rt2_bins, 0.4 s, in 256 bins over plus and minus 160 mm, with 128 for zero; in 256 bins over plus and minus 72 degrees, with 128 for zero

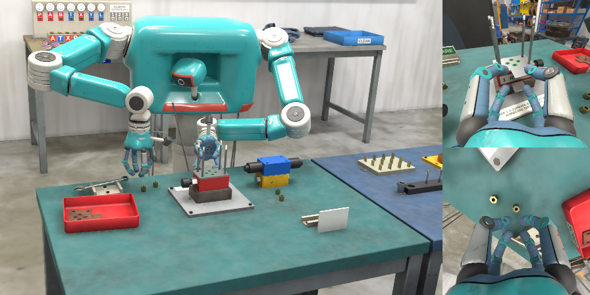R 402 -208 63, 0 -1 -100, 28 -96 1, 22, tips 0 -18 123, 18 0 123, 0 17 123, -17 0 123. L 411 -6 91, 98 -16 -13, -2 -71 70, 40, tips 0 27 123, 26 0 123, 0 -26 123, -26 0 123. Base. Camera 1977 -307 707, -92 20 -34, 19 98 5

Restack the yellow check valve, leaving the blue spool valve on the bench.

0 128 128 128 128 128 128 211 128 128 128 128 128 128 128 128 128 128 128 128 119 166 152 126 170 132 48 128 145 128 145 128 128 128 112 128 111 128 128 128 128 128
